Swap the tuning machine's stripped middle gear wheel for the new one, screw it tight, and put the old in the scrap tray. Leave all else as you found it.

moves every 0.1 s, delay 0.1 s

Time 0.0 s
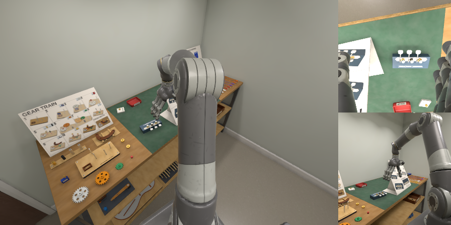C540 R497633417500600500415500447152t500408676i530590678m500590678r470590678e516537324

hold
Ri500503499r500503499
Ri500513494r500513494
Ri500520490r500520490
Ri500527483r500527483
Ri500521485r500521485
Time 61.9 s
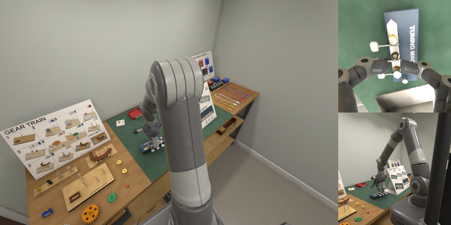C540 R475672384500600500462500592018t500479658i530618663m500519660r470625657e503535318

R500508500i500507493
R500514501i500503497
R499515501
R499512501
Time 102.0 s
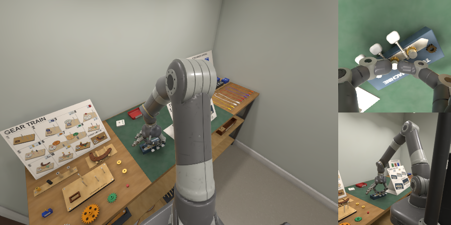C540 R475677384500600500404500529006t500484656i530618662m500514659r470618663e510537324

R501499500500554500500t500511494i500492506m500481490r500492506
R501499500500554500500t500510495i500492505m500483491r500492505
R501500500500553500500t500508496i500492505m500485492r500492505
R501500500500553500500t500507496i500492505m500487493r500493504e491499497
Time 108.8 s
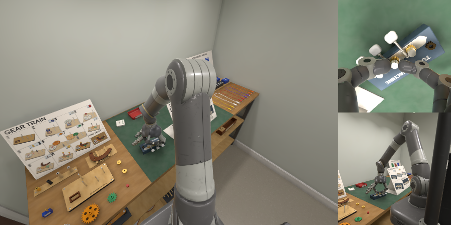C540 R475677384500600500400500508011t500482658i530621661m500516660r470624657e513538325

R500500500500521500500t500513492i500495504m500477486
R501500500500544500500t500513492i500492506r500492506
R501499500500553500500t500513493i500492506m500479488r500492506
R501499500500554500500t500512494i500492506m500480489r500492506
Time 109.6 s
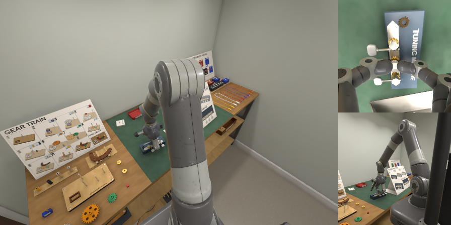C540 R475677384500600500477500597006t500484657i530606671m500514659r470606671e503537322

R501500499500547500500t500502499i500501499m500497498r500501499
R501500499500536500500t500499500i500505497m500501500r500505497
R501500499500502500500t500498500i500505497m500502500r500505497
R501501499500466500500t500497500m500502500
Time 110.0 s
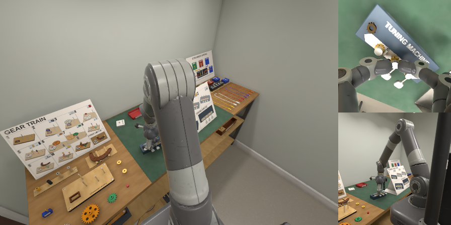C540 R475677384500600500535500594009t500483657i530606671m500516660r470606671e500537320

R501501500500450500500t500497500m500502500e515500506
R500500500500446500500
R500500500500446500500
R500500500500447500500t500499500i500506496r500505496
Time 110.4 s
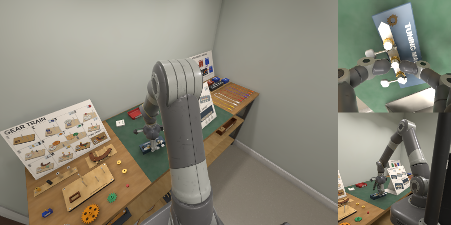C540 R475677384500600500461500592014t500481657i530608670m500518660r470608670e506537323

R500500500500447500500i500511492r500510493
R500499500500448500500t500504501i500516488m500496500r500516488
R500499500500453500500t500502500i500511491m500496499r500511491
R500500500499460500500t500508497i500501499m500488494r500501499
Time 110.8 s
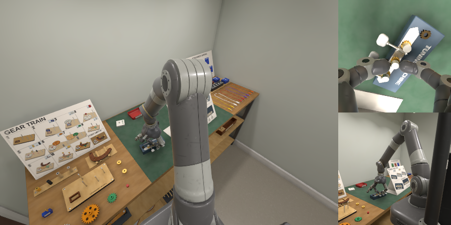C540 R475677384500600500406500535012t500482657i530621660m500517660r470621661e511537325

R500501500499476500500t500512493i500494505m500480488r500492506
R500500501500495500500t500514492i500492506m500478486
R500500500500521500500t500513493i500492506m500479487r500492506
R500500500500544500500t500512494i500492506m500480489r500492505
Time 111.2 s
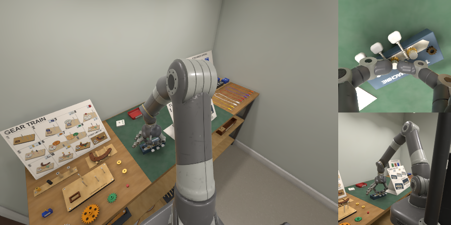C540 R475677384500600500401500511006t500484656i530616664m500514659r470615664e511538325

R500500500500553500500t500511494i500492505m500482490r500492505
R501500500500553500500t500509495i500492505m500484491r500492505
R501500500500553500500t500507496i500492505m500487493r500492505
R501501500500553500500t500506497i500492505m500489494r500492505
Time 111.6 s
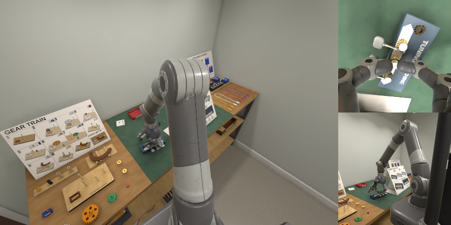C540 R475677384500600500439500579006t500485657i530606671m500514659r470606670e506537323

R501501500500553500500t500505497i500493504m500490495r500491504
R501500500500553499500t500504499i500497501m500493497r500495502
R501501500500548499500t500501499i500502499m500497499r500502499e492500497
R501501499500536500500t500499500i500505497m500501500r500506497
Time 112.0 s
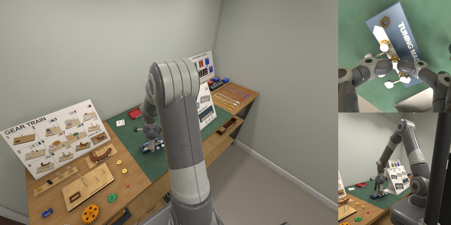C540 R475677384500600500516500599006t500484657i530599675m500514660r470597675e501537321

R501501499500501500500t500498500i500504498m500502500
R501501499500465500500t500497500m500503500
R501501500500450500500t500497500
R500500500500447500500m500502500
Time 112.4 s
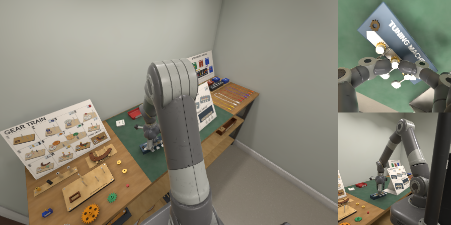C540 R475677384500600500502500600012t500482657i530604672m500517660r470602672e503537322

R499500500500446500500
R500500500500447500500t500498500i500509494r500510494
R500500500500447500500i500514490r500513492
R500499500500448500500t500504501i500519486m500496500r500520486
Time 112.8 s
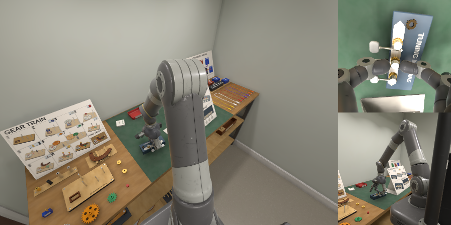C540 R475677384500600500427500569015t500480657i530608669m500518660r470608669e508537324

R500499500499453500500
R500500500499460500500t500501500m500499500
R500501501500476500500t500503498i500499500m500494497r500500499
R500500500500495500500t500508495i500496504m500486492r500495504
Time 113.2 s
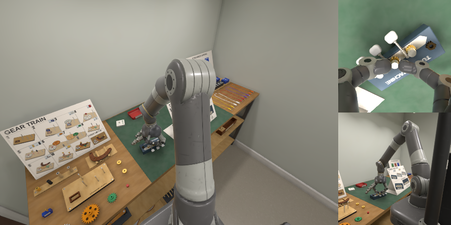C540 R475677384500600500400500508010t500482658i530624658m500516660r470624658e512538326

R500500500500521500500t500513492i500492506m500478486r500492506
R500500500500543500500i500492506r500492506
R501500500500552500500t500512494i500492506m500480489r500492506
R501500500500554500500i500492505m500481490r500492505
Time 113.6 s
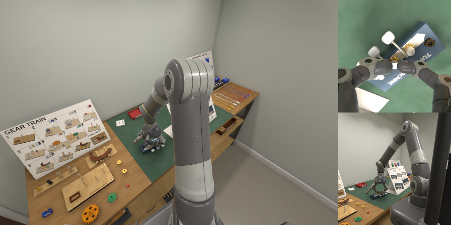C540 R475677384500600500412500548006t500484656i530615664m500514659r470615664e508537324

R501500500500554500500t500510495i500492505m500483491r500492505
R501500500500553500500t500508496i500492505m500484492r500492505
R501500500500553500500t500507496i500492505m500487493r500492505
R501500500500552500500t500505497i500495503m500491495r500495503
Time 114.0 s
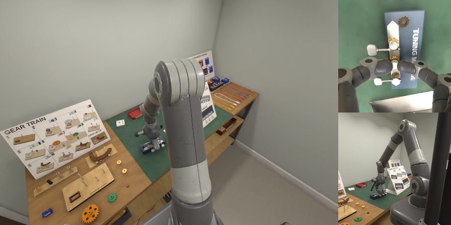C540 R475677384500600500477500597006t500485657i530606671m500514659r470606670e503537322

R501500499500548500500t500502499i500501499m500497498r500501499
R501500499500540500500t500499500i500505497m500501500r500505497e493499497
R501500500500523499500t500498500m500502500
R500501500t500496500m500503500
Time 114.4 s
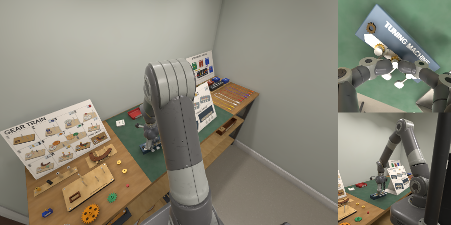C540 R475677384500600500542500591008t500484657i530606670m500516660r470606670e499537320

hold
hold
R500499500500478501500t500498500i500507496r500507496
R500499500500456501500i500512492r500511492
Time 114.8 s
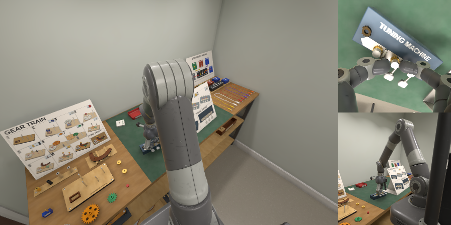C540 R475678384500600500540500592014t500480657i530608669m500518660r470608669e500537321

R501500500500448500500i500512491m500501500r500512491
R500500500500447500500t500499501i500509493r500510492
R500500500500447500500i500506495
R500500500500447500500i500504497r500504497
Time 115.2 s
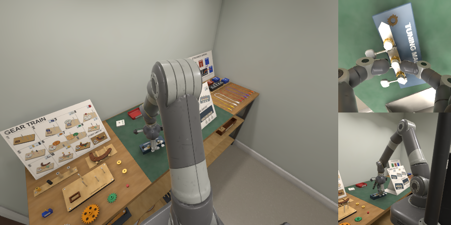C540 R475677384500600500461500592016t500479657i530622659m500519660r470621659e505537323

R500500500500447500500
R500500500500448500500t500504500m500496500
R500500500500452500500t500505500i500501499e515502506
R500500500500460500500t500505500m500495500
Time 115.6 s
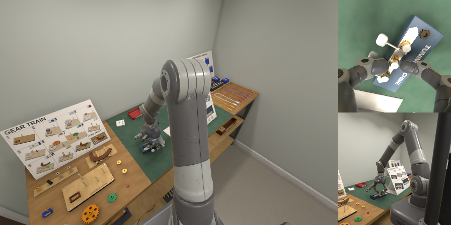C540 R475678384500600500406500535013t500480658i530624658m500517660r470624657e511538325

R500500500500476500500t500502499i500499500m500497499
R500500500500495500500t500507496i500496503m500487493r500495504
R500500500500522500500t500512492i500493506m500479486r500493506
R500500500500544500500t500513492i500492506m500479486r500492506
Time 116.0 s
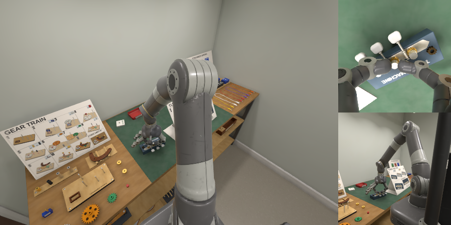C540 R475678384500600500401500512007t500484657i530622659m500514659r470622659e512538325

R500500500500552500500t500512493i500492506m500480488r500492506
R500500500500554500500t500511495i500492506m500482490r500492506
R501500500500553500500t500509495i500492505m500484491r500492505
R501500500500553500500t500508496i500492505m500486492r500492505
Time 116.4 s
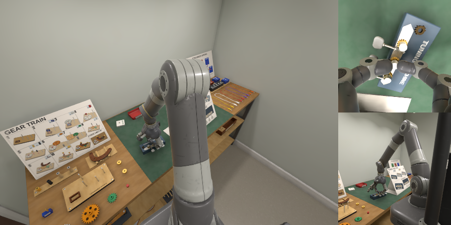C540 R474678384500600500440500580006t500485657i530612667m500514659r470612667e506537323

R501500500500553500500t500506497i500492505m500487494r500492505
R501500500500552500500t500504498i500495503m500491496r500495503
R501500499500548500500t500502499i500501499m500497498r500501499
R501500499500537500500t500499500i500505497m500501500r500505497
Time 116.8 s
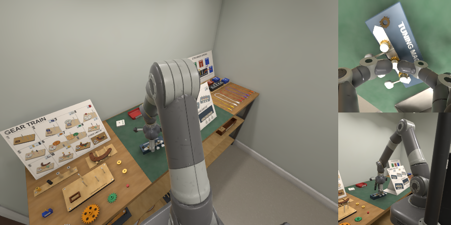C540 R475677384500600500516500599006t500484657i530604672m500514660r470604672e500537321

R501500499500501500500t500498500i500505497m500502500
R501500500500465500500t500497500m500502500
R501501500500450500500t500497499m500502499
R500501500500446500500t500498500
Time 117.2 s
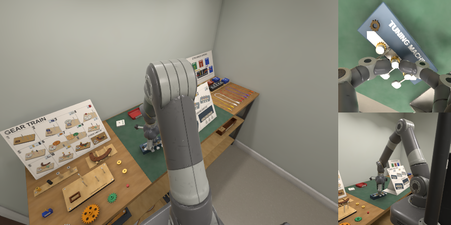C540 R475677384500600500502500600011t500482657i530608669m500517660r470609669e502537322

R499500500500446500500t500498500i500503498m500501500r500503498
R500499500500447500500i500507495r500507495e516501506
R500500500500447500500t500498501i500511492r500511492
R500500500500448500500t500504501i500513490m500497501r500513490
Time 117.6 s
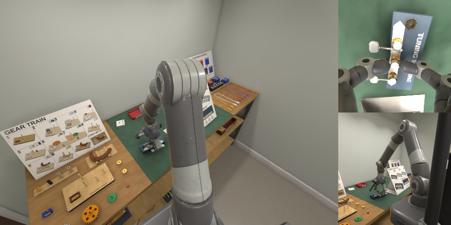C540 R475678384500600500427500569015t500480657i530613666m500518659r470613666e509537324

R500500500500453500500m500496501
R500500500500460500500t500501500m500499500
R500500500500476500500t500504498i500499501m500493496r500499501
R500500500499495500500t500509494i500494505m500484490r500493506
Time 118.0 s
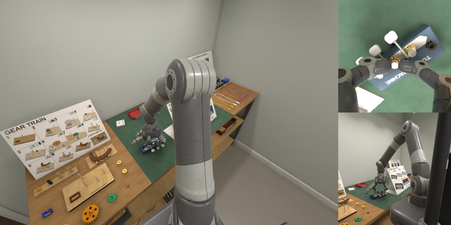C540 R475678384500600500400500508010t500482658i530624658m500516660r470624657e512538326

R500500500499521500500t500514492i500492506m500478486
R500500500500544500500t500512493i500492506m500481488r500492506
R500499500501553500500i500492506m500481490r500492506
R500499500500553500500t500510495i500492505m500483491r500492506
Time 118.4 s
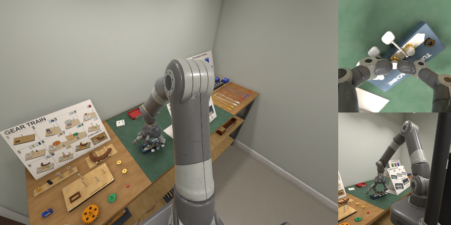C540 R475678384500600500413500548006t500485657i530615664m500514659r470616664e508537324

R500500500500553500500t500509495i500492505m500485492r500492505
R500500500500553500500t500508496i500492505m500487493r500492505
R500500499500553500500t500506497i500492505m500489495r500492505
R501500499500552500500t500504498i500495503m500492496r500495503
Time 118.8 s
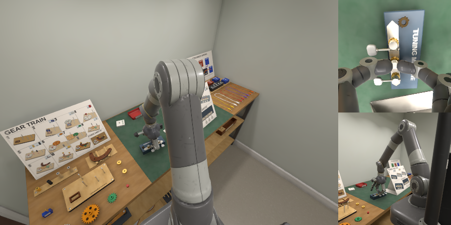C540 R475678384500600500477500597006t500485657i530605671m500514659r470606671e503537322

R501500499500548500500t500501499i500502499m500497499r500501499
R500500499500536500500t500499500i500505497m500501500r500505497
R500500499500501500500t500498500m500501500r500505497
R500500499500466500500t500497500m500502500
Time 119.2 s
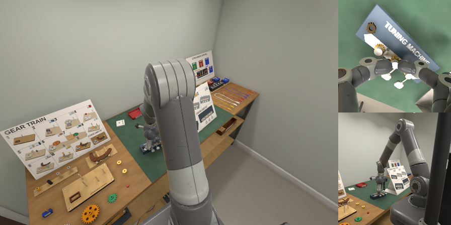C540 R475677384500600500535500594009t500484657i530606670m500516660r470606671e500537321

R501501500500450500500t500496500m500502499
R500501500500446500500t500497500e516501506
R500500500500446500500
R501499500500447500500i500501499r500501499
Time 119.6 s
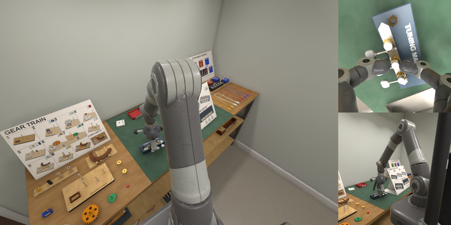C540 R475678384500600500461500592014t500480657i530607669m500518659r470608670e506537323

R500500500500447500500i500509494r500509494
R500500500500448500500t500504501i500517488m500497501r500517487
R500500500500452500500i500515489m500496501
R500500500500460500500t500501500m500499500
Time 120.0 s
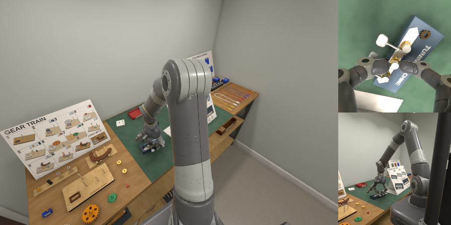C540 R475677384500600500406500535012t500481658i530620661m500517660r470619662e511538325

R500500500500476500500t500503498i500500499m500494496r500501499
R500500501500495500500t500508495i500493506m500486492r500493506
R500500500500521500500t500513492i500492506m500479487
R500500500500544500500i500492506m500480488r500492506
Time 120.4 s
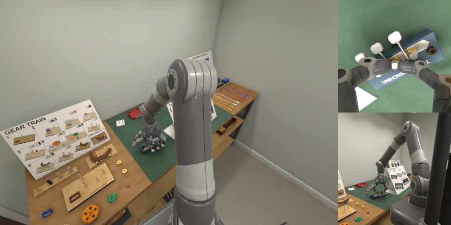C540 R475678384500600500401500512007t500484656i530620661m500514659r470620661e511538325

R500500500500553500500t500512494i500492506m500480489r500492506
R500499500500554500500i500492505m500481490r500492506
R501500500500553500500t500510495i500492505m500483491r500492505
R501500500500553500500t500508496i500492505m500485492r500492505
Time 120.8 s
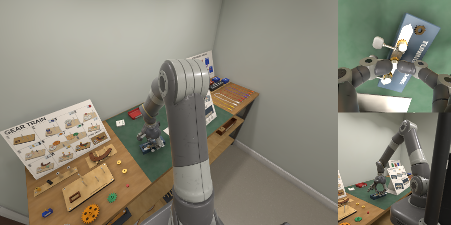C540 R474677384500600500440500580006t500485657i530609668m500514659r470611668e505537323

R501500500500553500500t500506497i500492505m500488494r500492505
R501500500500552500500t500504498i500495503m500492496r500495503
R501500499500548500500t500502499i500501499m500497499r500501499
R501501499500540500500t500499500i500505497m500501500r500505497e494500497
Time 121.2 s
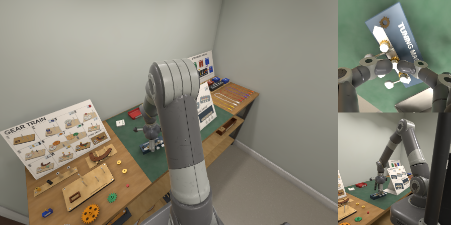C540 R474677384500600500517500599006t500484657i530602673m500514660r470602673e500537321

R501501499500523500500t500498500m500502500r500505497
Rt500496500m500503500
hold
R500500500
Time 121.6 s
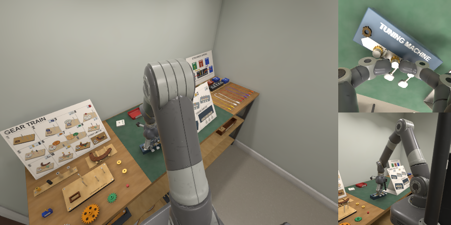C540 R475677384500600500544500590012t500482657i530606670m500517660r470607670e499537320

R500500500500496500500
R500500500500478500500t500499500i500506496r500506496
R500500500500458500500t500499500i500512492m500501500r500511492
R500500500500449500500i500513491r500513490
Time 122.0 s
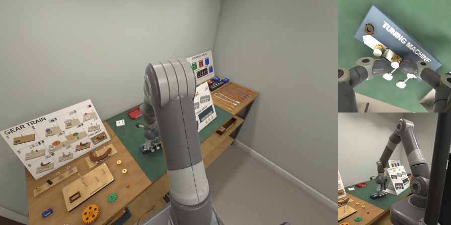C540 R475677384500600500522500598015t500480657i530610668m500518660r470610668e502537321

R500500500500447500500t500499501i500511492r500511492
R500500500500446500500i500507495r500507494
R500500500500447500500i500504497r500504497
R500500500500447500500
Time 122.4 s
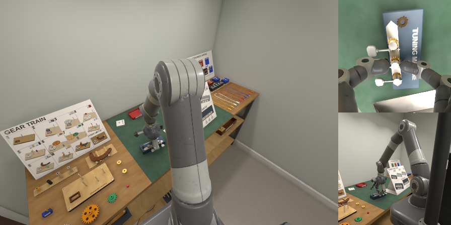C540 R475677384500600500443500582016t500479658i530624658m500519660r470623658e507537323

R500499500500448500500t500504500i500501499m500496500r500501499
R501499500500453500500t500505500i500501499m500495500
R501500500500460500500t500501500m500499500
R500501501500476500500t500504497i500498501m500493496r500500499
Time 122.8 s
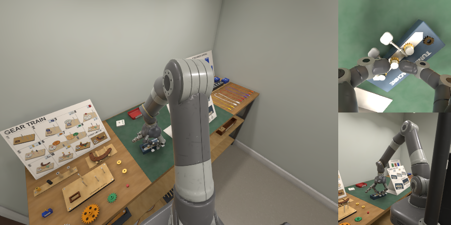C540 R475677384500600500402500519010t500482658i530624657m500516660r470622660e512538325

R500500500500495500500t500509495i500495505m500485491r500498501
R500500500500521500500t500514492i500493506m500477486r500495504
R501500500500543500500i500492506m500479487r500495504
R500500500500553500500i500492506m500480489r500496503
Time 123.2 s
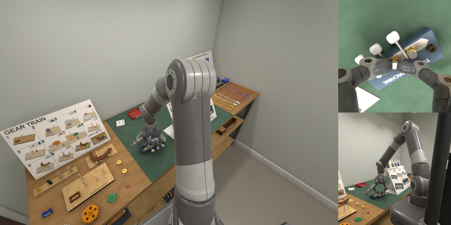C540 R475677384500600500404500528006t500484657i530619662m500514659r470614666e510537325

R501500500500554500500t500510494i500492506m500482490r500497502e490498496
R501500500500554500500t500509495i500492505m500484491r500497502
R501500500500553500500t500508496i500492505m500486493
R501500500500553500500t500506497i500492505m500488494
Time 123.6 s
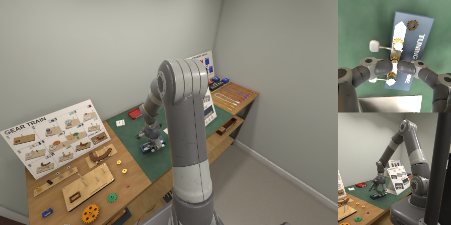C540 R475678384500600500457500590006t500485657i530608669m500514659r470607671e504537323

R501500499500552500500t500505498i500495503m500491496r500501499
R501500499500548500500t500502499i500501500m500497498r500501499
R501500499500536500500t500499500i500505497m500501500
R501500499500501500500t500498500i500504497m500502500r500503498
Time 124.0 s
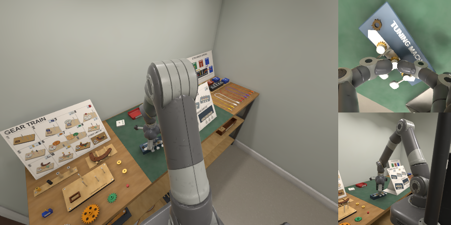C540 R475677384500600500531500595007t500484657i530605672m500515660r470603673e500537321

R501501499500466500500t500496500m500502500
R500501500500450500500m500502500
R499500500500446500500
R500500500500446500500m500501499
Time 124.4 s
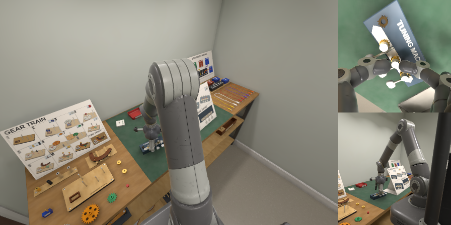C540 R475678384500600500481500598013t500481657i530608670m500518660r470603673e504537322

R500500500500447500500t500499500i500506496m500501500r500508494
R500500500500447500500i500510493r500510493
R500499500500448500500t500504501i500516488m500497501r500521484e517502506
R500499500500452500500m500496501
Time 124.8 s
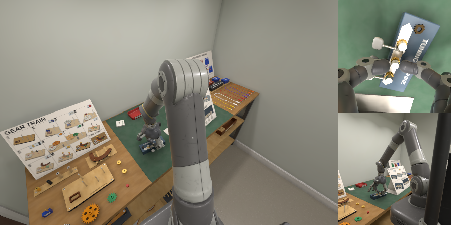C540 R475678384500600500415500552015t500480657i530615665m500518660r470607671e510537325

R501500501500460500500t500500501m500499500
R500501500500476500500t500503498i500500501m500493496r500506495
R500500500499495500500t500508495i500493506m500486492r500499501
R500500500499521500500t500513492m500480488r500494505
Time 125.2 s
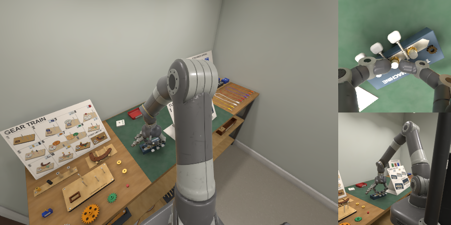C540 R475678384500600500400500506008t500483657i530624658m500515659r470622660e513538326

R500500500500544500500i500490508r500491507
R500500500501553500500t500511494i500494504m500482490r500491507
R500500500500554500500t500510495i500496503m500483491r500493505
R501500500500553500500t500509495m500485492r500495504
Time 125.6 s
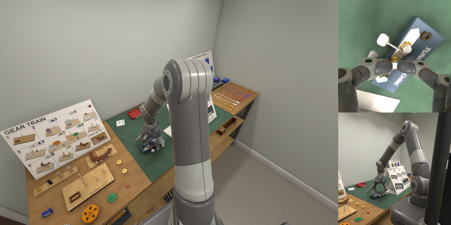C540 R475678384500600500424500565006t500485657i530608670m500514659r470613667e508537324

R501500500500553500500t500508496i500501499m500486493
R501500500500553500500t500506497m500488494
R501501500500553500500t500504498m500491496
R501502500500548500500t500502499m500497498r500502498
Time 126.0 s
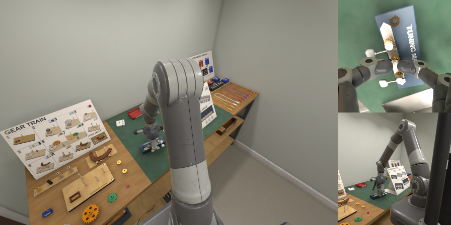C540 R475677384500600500497500600006t500485657i530608670m500514659r470607671e502537321

R500502499500536500500t500499500i500499501m500501500r500503498
R500503499500501500500t500498500m500502500
R500503499500466500500t500496500i500500501m500503500
R501502500500450500500
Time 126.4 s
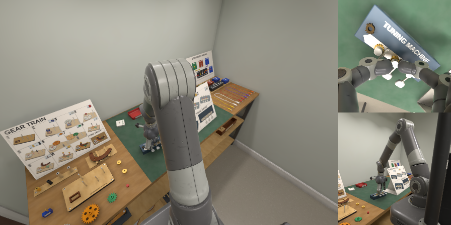C540 R475677384500600500522500598009t500484656i530608670m500516659r470607671e501537321

R500501500500446500500m500502500
R500500500500446500500
R500500500500446500500
R500500500500446500500t500499501i500510493m500501501r500508494
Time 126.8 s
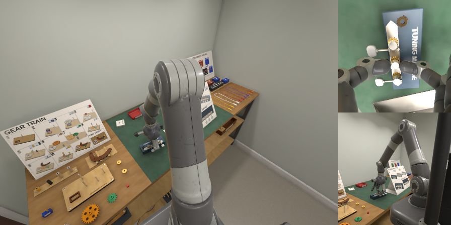C540 R475678384500600500443500582014t500481656i530605672m500518659r470609670e507537323

R500499500500448500500t500503501i500520485m500497501r500516487
R500499500500453500500m500496501e515502506
R500500500500460500500m500496500
R500501500500476500500t500503499i500504496m500494497r500505496
